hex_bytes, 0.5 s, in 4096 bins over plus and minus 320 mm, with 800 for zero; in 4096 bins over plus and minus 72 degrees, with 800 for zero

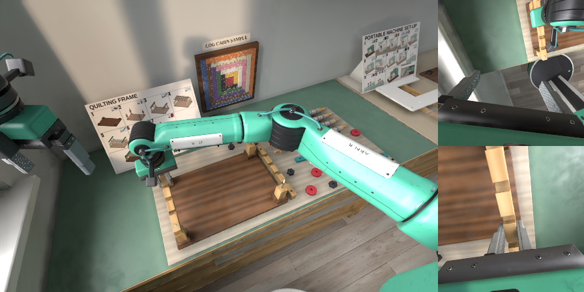R -211 575 360, 0 100 0, -92 0 -38, 21. L -310 283 217, 0 100 0, 100 0 -6, 110. Base. Camera 709, -4 75 67, 100 5 0

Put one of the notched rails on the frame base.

7FF80184D800800800FFE800800800800800800000800800800
